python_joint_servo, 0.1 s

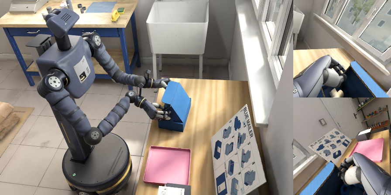R joints 43 17 -68 102 -26 -88 155, 618 -30 917, 84 41 -36, 44 -90 0, 2, tips 15 41 123, 21 59 126, 4 57 125, -13 52 121, -28 53 109. L joints 14 15 -30 112 -35 -68 129, 612 163 910, 87 -34 -37, -37 -93 -1, 2, tips 16 -40 123, 22 -59 126, 3 -55 125, -13 -53 121, -27 -51 109. Torso joints 656. Base. Camera 927 -1061 1961, -29 70 -65, 95 31 -9
right.servo_j([0.747, 0.294, -1.194, 1.772, -0.461, -1.536, 2.699])
right.gripper.move(0.002)
right.move_thumb(0.015, 0.041, 0.123)
right.move_index(0.021, 0.059, 0.126)
right.move_middle(0.004, 0.057, 0.125)
right.move_ring(-0.013, 0.052, 0.121)
right.move_little(-0.028, 0.053, 0.109)
left.servo_j([0.249, 0.264, -0.520, 1.951, -0.613, -1.182, 2.251])
left.gripper.move(0.002)
left.move_thumb(0.016, -0.040, 0.123)
left.move_index(0.022, -0.059, 0.126)
left.move_middle(0.003, -0.055, 0.125)
left.move_ring(-0.013, -0.053, 0.121)
left.move_little(-0.027, -0.051, 0.109)
torso.move(0.656)
base.move(0.000, 0.000, 0.000)

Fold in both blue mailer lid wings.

right.servo_j([0.719, 0.297, -1.212, 1.771, -0.477, -1.526, 2.714])
right.gripper.move(0.000)
right.move_thumb(0.016, 0.047, 0.121)
right.move_index(0.020, 0.051, 0.124)
right.move_middle(0.004, 0.054, 0.124)
right.move_ring(-0.013, 0.051, 0.121)
left.servo_j([0.212, 0.271, -0.527, 1.942, -0.631, -1.153, 2.276])
left.gripper.move(0.000)
left.move_thumb(0.015, -0.049, 0.120)
left.move_index(0.021, -0.052, 0.123)
left.move_middle(0.004, -0.052, 0.124)
left.move_ring(-0.012, -0.053, 0.121)
left.move_little(-0.027, -0.052, 0.109)
torso.move(0.655)
